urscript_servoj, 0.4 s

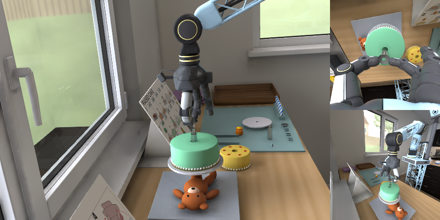R joints -55 54 -28 67 26 65 106, 699 552 1027, 0 1 -100, 18 -98 -1, 21, tips 0 -26 158, 30 100 174, 0 19 159, -30 101 174. Torso joints 557. Camera 235 1447 1398, 51 -81 -31, -86 -51 -9
servoj([-0.9665, 0.9352, -0.4952, 1.1707, 0.4490, 1.1307, 1.8516])
rq_move(219)
set_thumb([0.000, -0.026, 0.158])
set_index([0.030, 0.100, 0.174])
set_middle([0.000, 0.019, 0.159])
set_ring([-0.030, 0.101, 0.174])
set_torso([0.557])

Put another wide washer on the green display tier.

servoj([-0.9624, 0.9529, -0.4850, 1.1856, 0.4566, 1.0960, 1.8440])
rq_move(244)
set_thumb([0.000, -0.024, 0.157])
set_middle([0.000, 0.015, 0.158])
set_ring([-0.030, 0.100, 0.174])
